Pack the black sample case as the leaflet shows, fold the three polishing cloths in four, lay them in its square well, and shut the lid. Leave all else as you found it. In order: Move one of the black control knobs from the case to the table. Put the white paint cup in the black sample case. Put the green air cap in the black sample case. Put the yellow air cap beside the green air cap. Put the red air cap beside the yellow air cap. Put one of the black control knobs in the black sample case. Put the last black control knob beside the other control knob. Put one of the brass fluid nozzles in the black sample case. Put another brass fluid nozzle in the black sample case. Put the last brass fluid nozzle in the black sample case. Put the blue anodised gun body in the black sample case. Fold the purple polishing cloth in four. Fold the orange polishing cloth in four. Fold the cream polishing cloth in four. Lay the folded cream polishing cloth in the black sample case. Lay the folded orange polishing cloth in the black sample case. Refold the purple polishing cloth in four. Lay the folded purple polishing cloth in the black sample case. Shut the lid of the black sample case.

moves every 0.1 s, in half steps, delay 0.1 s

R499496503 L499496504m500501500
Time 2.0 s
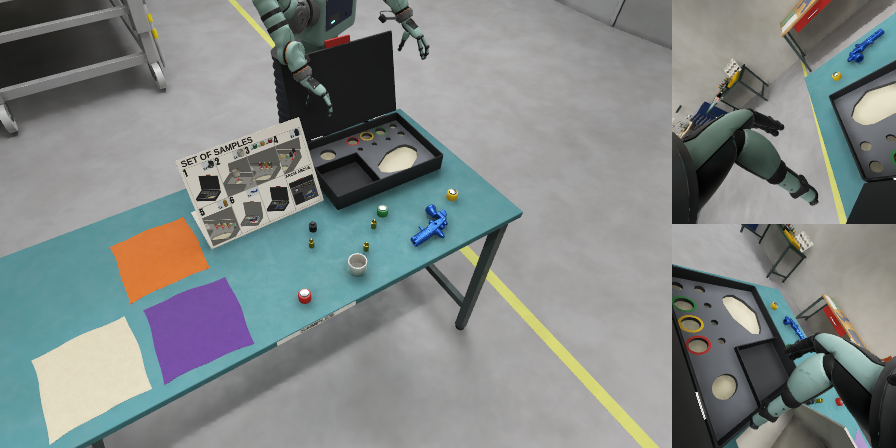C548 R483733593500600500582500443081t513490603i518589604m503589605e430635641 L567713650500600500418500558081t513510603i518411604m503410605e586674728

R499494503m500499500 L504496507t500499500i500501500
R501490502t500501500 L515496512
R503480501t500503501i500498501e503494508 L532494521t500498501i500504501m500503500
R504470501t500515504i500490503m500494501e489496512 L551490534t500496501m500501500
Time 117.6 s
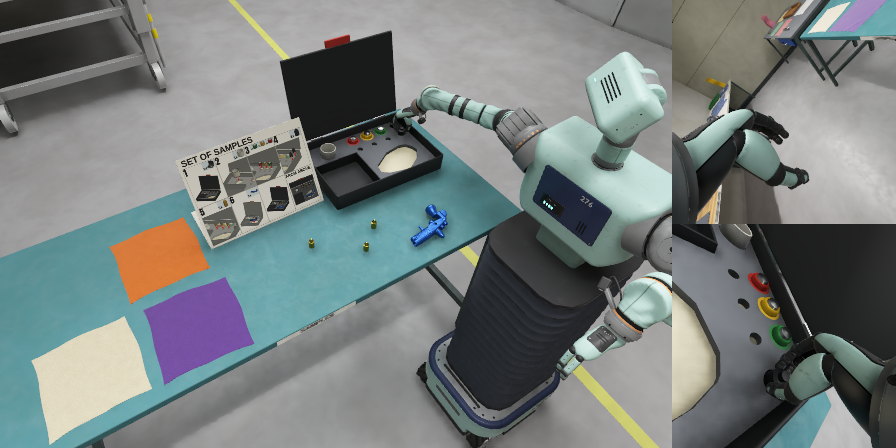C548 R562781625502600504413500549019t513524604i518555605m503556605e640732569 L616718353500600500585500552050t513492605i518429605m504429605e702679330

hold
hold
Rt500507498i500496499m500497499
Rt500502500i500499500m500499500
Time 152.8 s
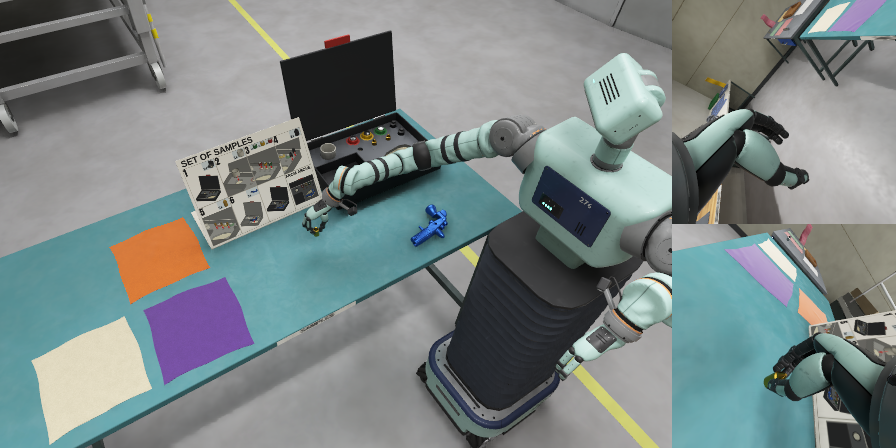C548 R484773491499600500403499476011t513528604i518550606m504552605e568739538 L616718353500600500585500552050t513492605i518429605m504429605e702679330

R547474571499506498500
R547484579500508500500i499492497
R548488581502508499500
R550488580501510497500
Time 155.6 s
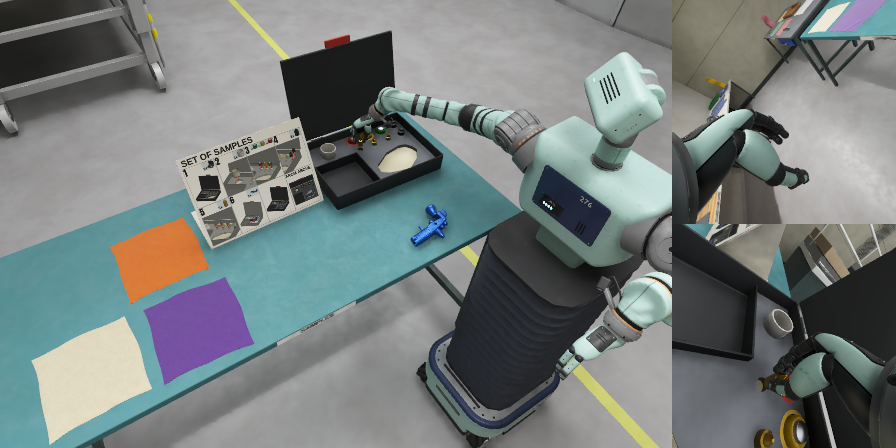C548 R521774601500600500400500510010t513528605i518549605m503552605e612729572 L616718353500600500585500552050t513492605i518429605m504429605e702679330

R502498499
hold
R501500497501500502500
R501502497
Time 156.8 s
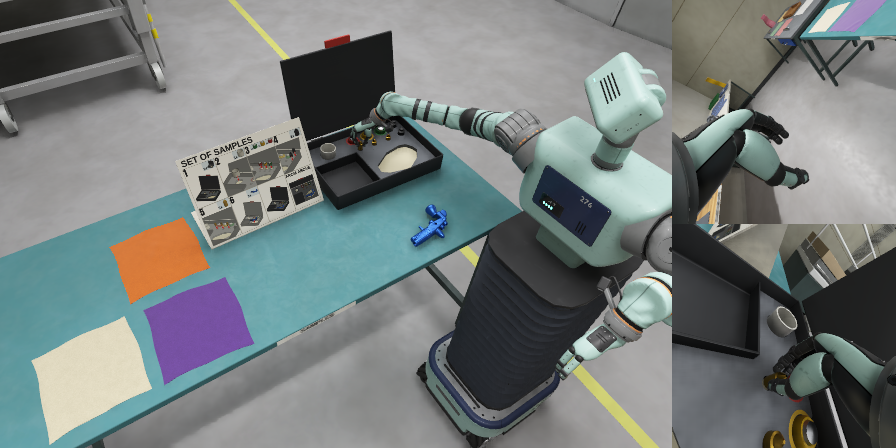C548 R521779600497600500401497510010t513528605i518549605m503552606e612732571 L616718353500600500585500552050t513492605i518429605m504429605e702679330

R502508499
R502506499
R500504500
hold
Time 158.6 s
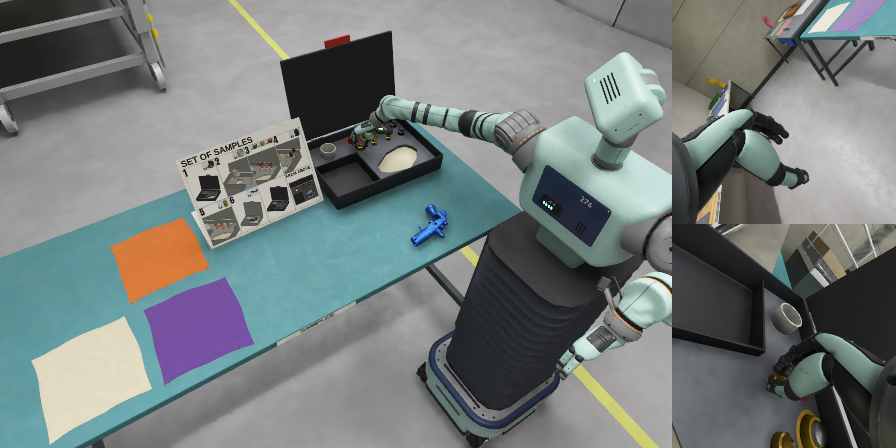C548 R521781600497600500401497510014t514526605i518551605m504554605e612733570 L616718353500600500585500552050t513492605i518429605m504429605e702679330

hold
Rm500502500
Rt499499499i500502500
hold
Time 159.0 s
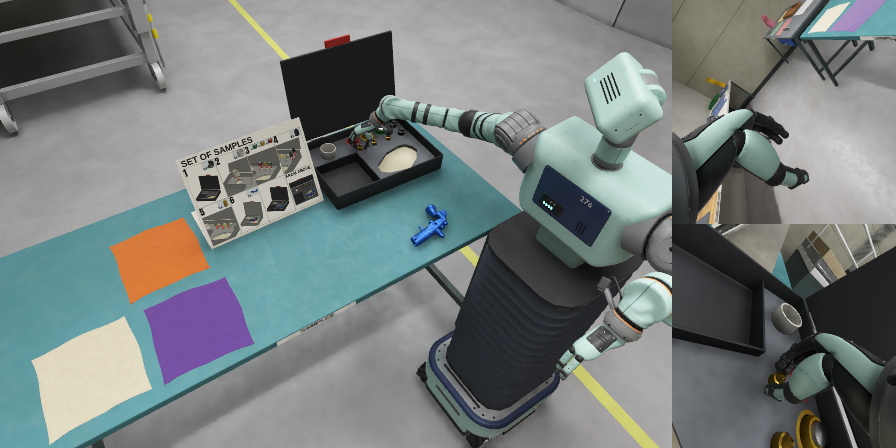C548 R521781600497600500401497510024t513521605i518557605m504558605e612733570 L616718353500600500585500552050t513492605i518429605m504429605e702679330

hold
hold
Ri499500500
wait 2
R502486499
R501470497t500499500i500501500m500501500
R504450492500496500500
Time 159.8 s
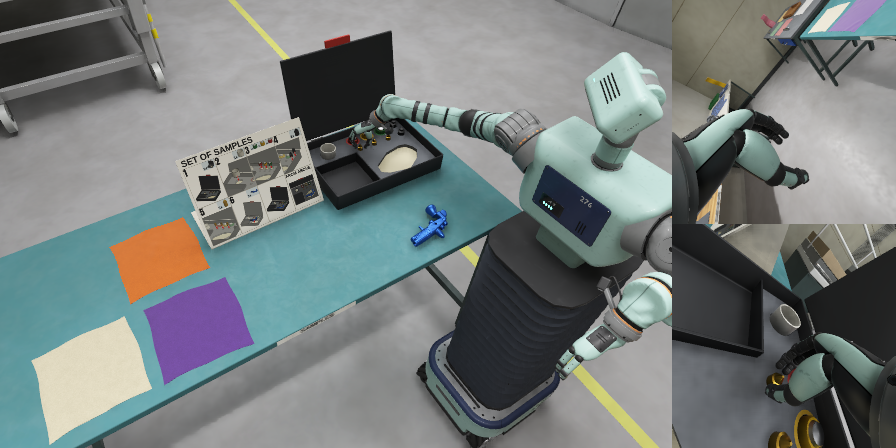C548 R521780600497600500401497510024t513521604i517557605m504558605e612733570 L616718353500600500585500552050t513492605i518429605m504429605e702679330

R510438486500490500500t500497500i500503500m500502500
R517446475501480497500t500497500i500503500m500503500
R520462464501474497500m500502500
R523470461499470498500t500496500i500504500m500504500
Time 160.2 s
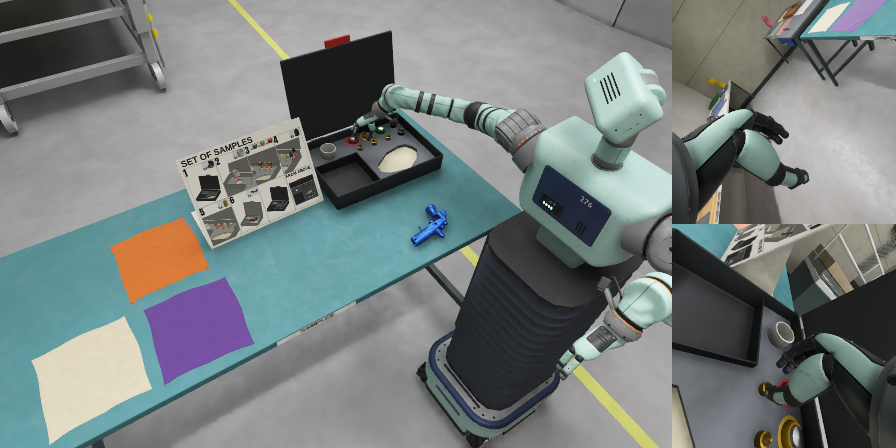C548 R524769596498600501400498499029t513518604i517560605m504561605e616727573 L616718353500600500585500552050t513492605i518429605m504429605e702679330

R523472461499470498500t500497500i500502500m500502500
R522476459499470498500t500495500i500504500m500504500
R522480459499468496500t500498500i500502500m500502500
R522488459497468499500t500497500i500503500m500503500
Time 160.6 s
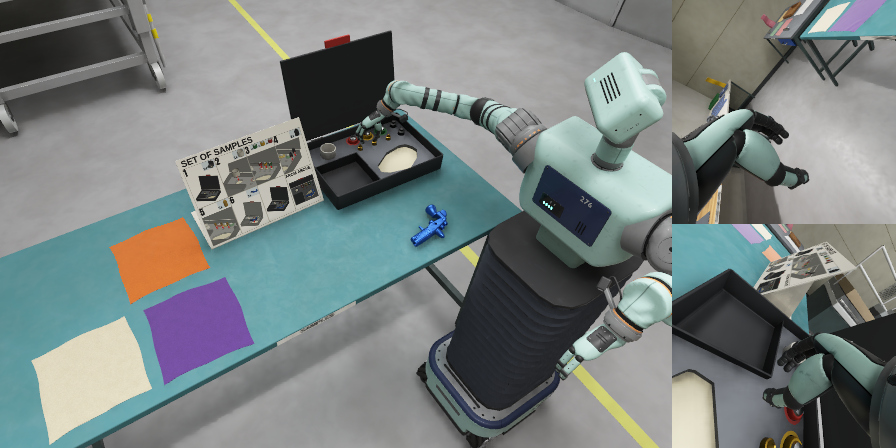C548 R528764588499600501402499479036t512515604i517563605m504564605e620725575 L616718353500600500585500552050t513492605i518429605m504429605e702679330

R522494459498470501500e511508496
R522498459500470500500t500498500i500502500m500502500e507510496
R522500459499468498500t500498500i500502500
R522498459497470499500m500501500
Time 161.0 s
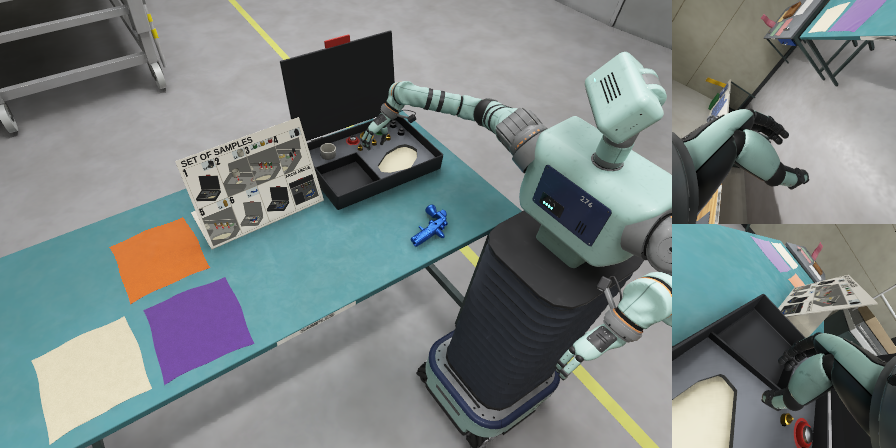C548 R533763579499600501410500457041t512513604i517566605m504567605e623725575 L616718353500600500585500552050t513492605i518429605m504429605e702679330

R522498457498470501500t500498500i500502500m500501500
R522498459500470500500m500501500
R520498460499470498500m500502500
R520498460497470499500
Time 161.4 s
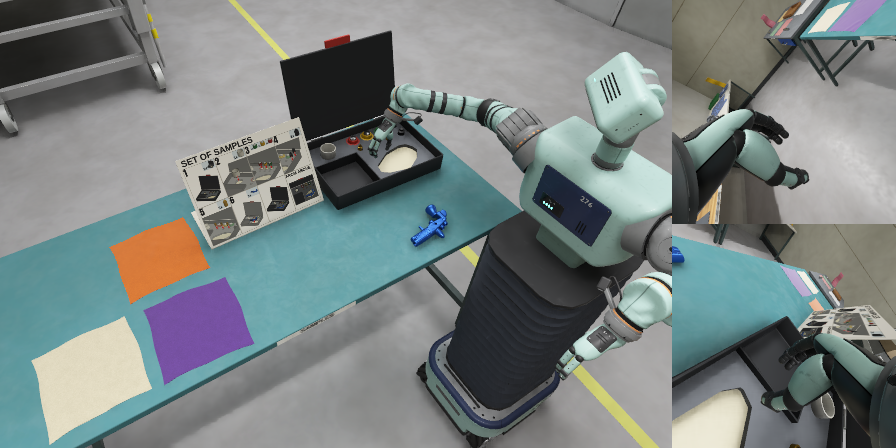C548 R538763570499600501422500437045t512511604i518568605m504568605e625726574 L616718353500600500585500552050t513492605i518429605m504429605e702679330

R522498459498470501500t500499500i500501500
R522498459500470500500
R520498460499470498500t500498500i500502500m500501500
R520498460499470498500i500501500
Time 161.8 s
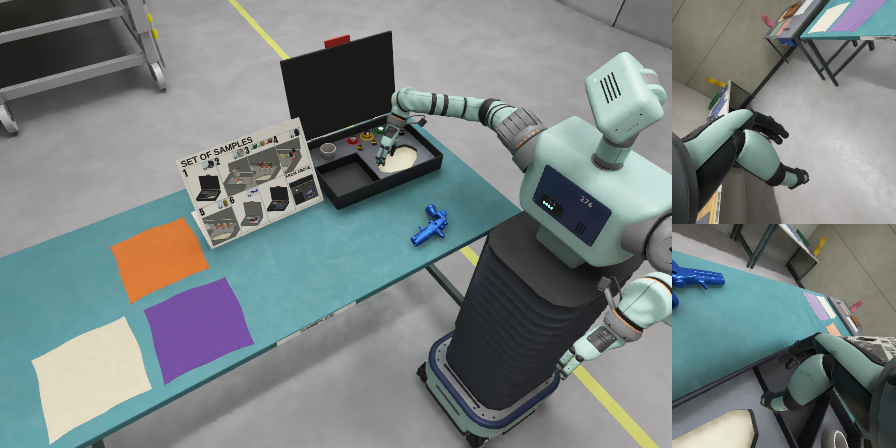C548 R542763561499600500439500421047t512510604i518569605m504569605e626725575 L616718353500600500585500552050t513492605i518429605m504429605e702679330

R522498459500470500500i500501500m500502500
R523498461500470500500i500501500m500501500
R521498461497470499500t501498500m500501500
R520498460497470499500i500501500m500501500e492500501
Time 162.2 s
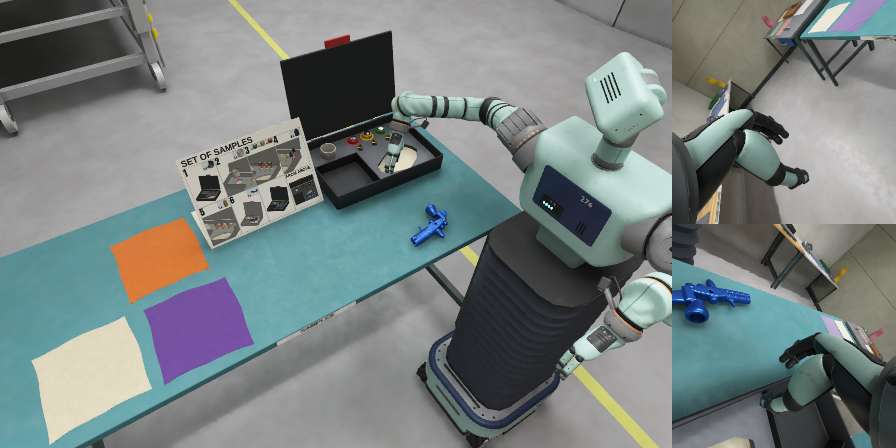C548 R547763552499600501459500409049t512509604i518570605m503571605e626724575 L616718353500600500585500552050t513492605i518429605m504429605e702679330

R520496460500470500500i500502500e489502499
R520496460500470500500m500501500
R522498459499470498500t500499500m500501500
R524500458499470498500m500501500
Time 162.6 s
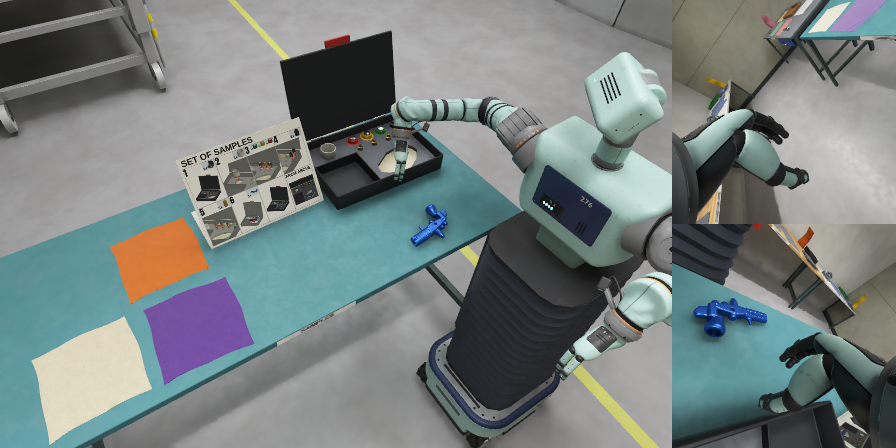C548 R552763543499600500481500402052t513507604i518572605m503572605e625724575 L616718353500600500585500552050t513492605i518429605m504429605e702679330

R525502454498470501500
R528508451498470501500
R530514446499470498500
R531514441500470500500
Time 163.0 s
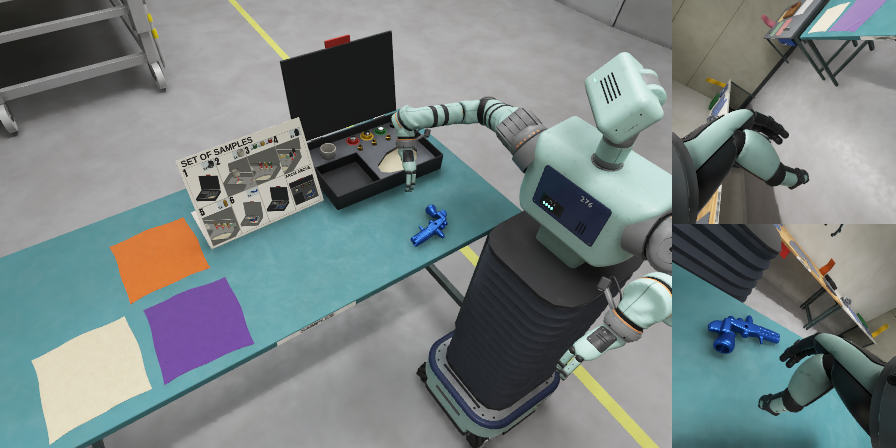C548 R558765532500600500508500400053t513506604i518572605m503572605e623724575 L616718353500600500585500552050t513492605i518429605m504429605e702679330

R533514441500470500500e489520491
R536516442499470498500
R534516443497470499500
R533516441498470501500
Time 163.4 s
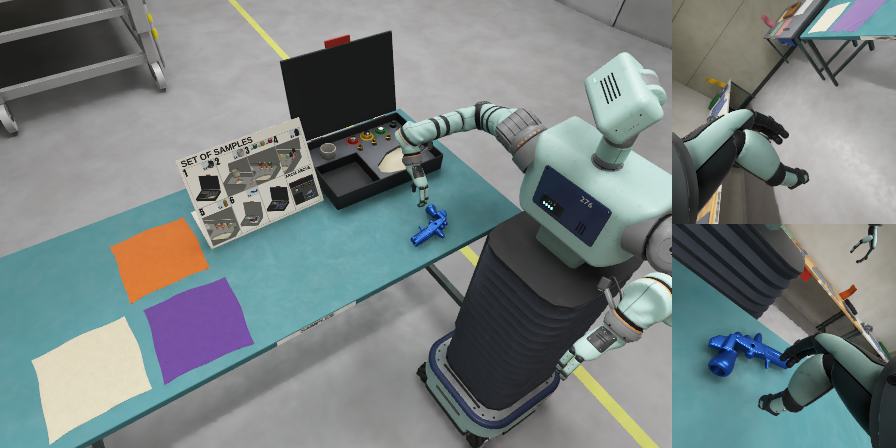C548 R565769520500600501528501404053t513506604i518572605m503572605e620728574 L616718353500600500585500552050t513492605i518429605m504429605e702679330

R534516443500472500500
R534524443499476498500e479528482
R530534446497480499500e489540474
R523532461
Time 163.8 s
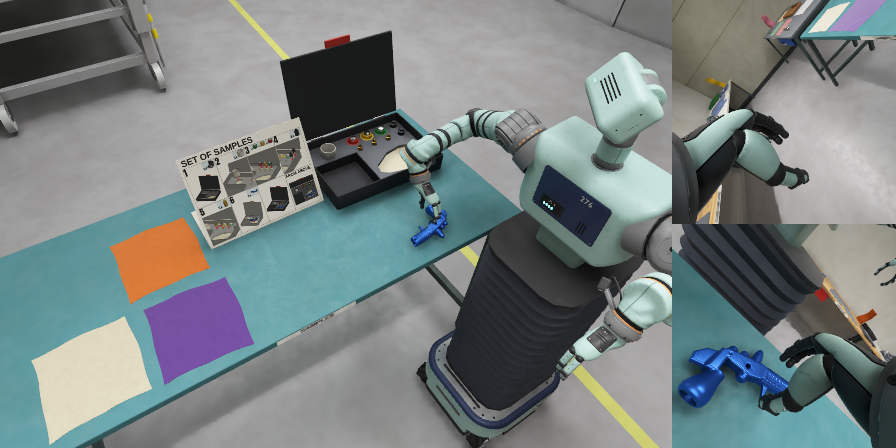C548 R572774507500600500548500412053t513506604i518572605m503572605e615732571 L616718353500600500585500552050t513492605i518429605m504429605e702679330

R516522478500498500500
R510510491
R503502497
hold
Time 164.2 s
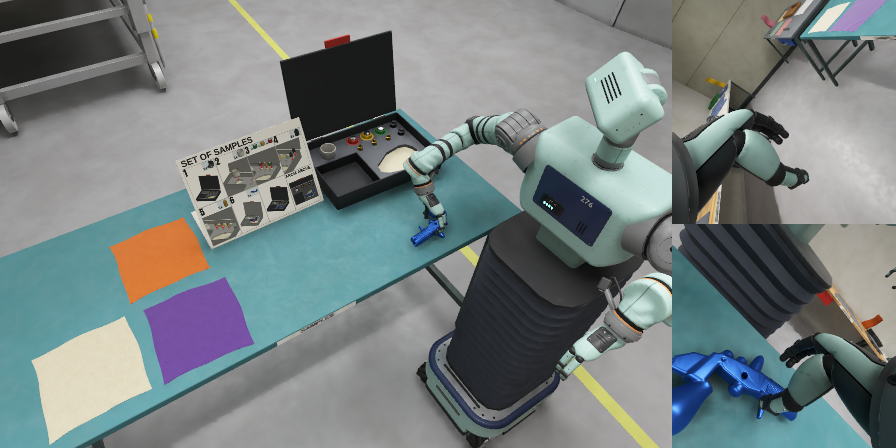C548 R576780501500600500552500414053t513506604i518572605m503572605e615737567 L616718353500600500585500552050t513492605i518429605m504429605e702679330

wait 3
R501498502
hold
hold
R501504502
R499514503t500501500i500499500
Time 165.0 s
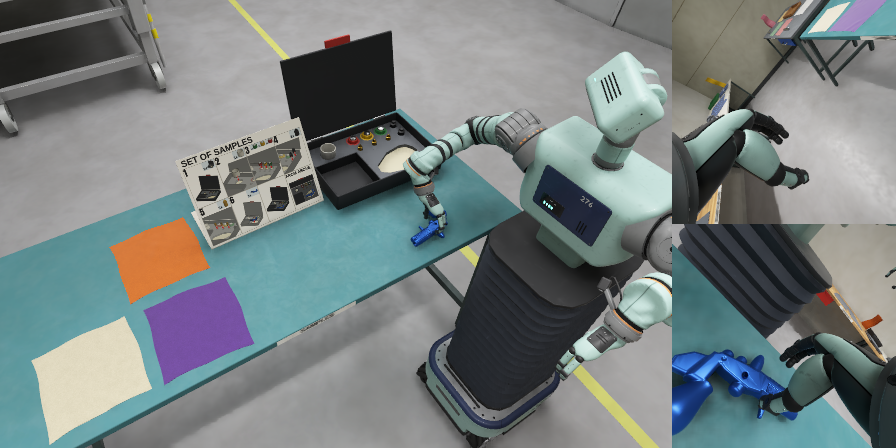C548 R576780501500600500552500414053t513506604i518572605m503572605e615737567 L616718353500600500585500552050t513492605i518429605m504429605e702679330

R498526501
R498534501
R499528503m500499500
R501516502
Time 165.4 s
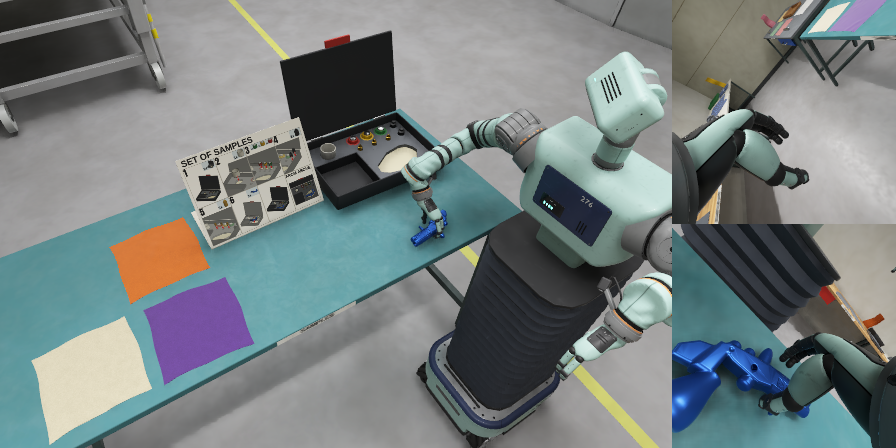C548 R575787501500600500552500414052t513507604i518572605m503572605e616740565 L616718353500600500585500552050t513492605i518429605m504429605e702679330

R500506500
R500500500
hold
R501498502498498501500
hold
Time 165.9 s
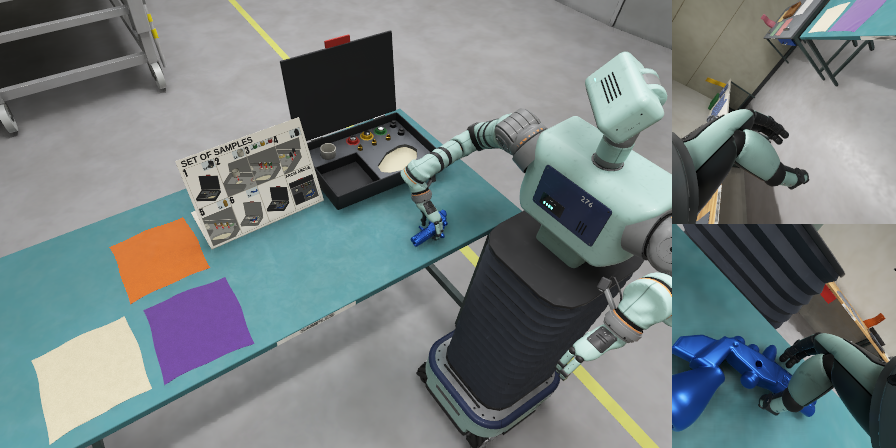C548 R575788501500600500552500414052t513507604i518572605m503572605e617742564 L616718353500600500585500552050t513492605i518429605m504429605e702679330

hold
Rt500504500i500497500m500497500
Rt500506500i500495500m500495500
Rt500506500i500495500m500495500
Rt500505500i500495500m500495500
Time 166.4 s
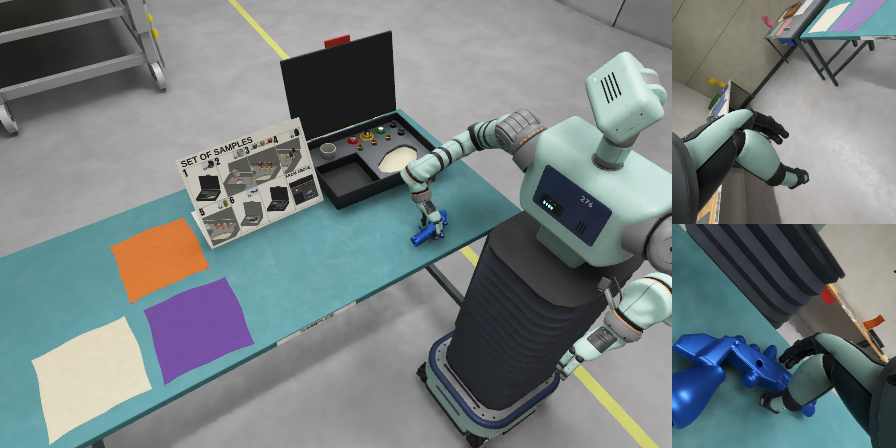C548 R575789501500600499553499415046t513510604i518569605m503569605e617742564 L616718353500600500585500552050t513492605i518429605m504429605e702679330

Rt500504500i500495500m500495500
Rt500504500i500495500m500495500
Rt500504500i500495500m500495500
Ri500495500m500501500
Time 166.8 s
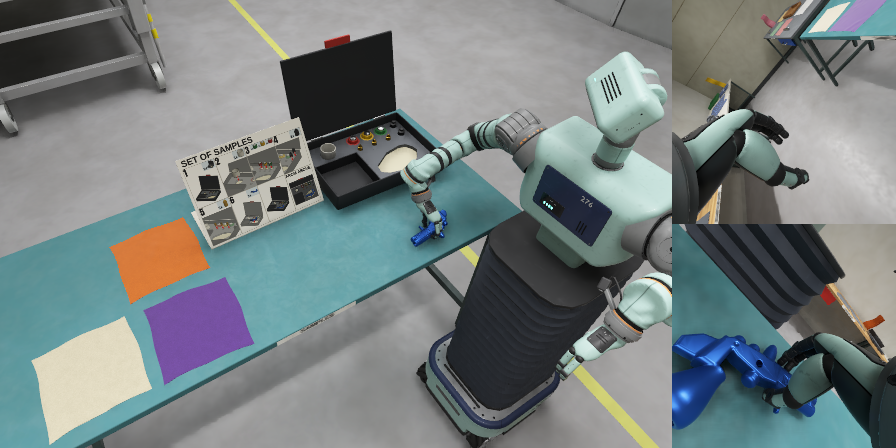C548 R575789501500600499553499415035t513515604i518563605m504564605e617742564 L616718353500600500585500552050t513492605i518429605m504429605e702679330

Rt500499500i500499500m500499500
Rt500508499i500495499m500496499
Rt501518496i500489497m500493498
Rt502524493i500484495m500491497
hold
Rt502523493i499484496m500490498
hold
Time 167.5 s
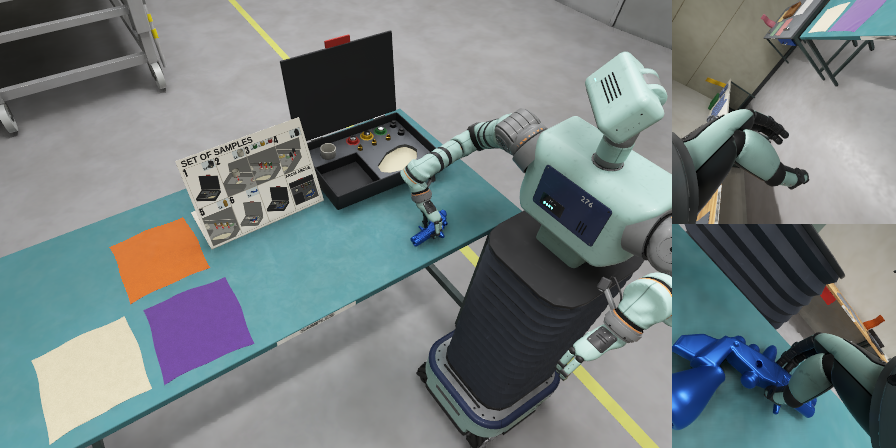C548 R575788501500600499553499415029t513519604i519559605m503562605e617742564 L616718353500600500585500552050t513492605i518429605m504429605e702679330

hold
Rt504523493m501489497
R500498500
R500488500
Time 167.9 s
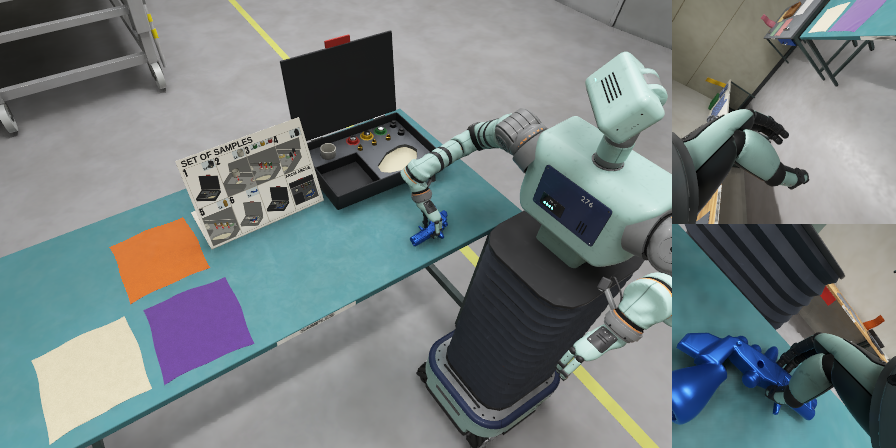C548 R575788501500600499553499415027t512519604i518556605m503561605e617742564 L616718353500600500585500552050t513492605i518429605m504429605e702679330

R499474503e496494508
R497452505e489480516
R497432505e479462526
R497420505e476454529
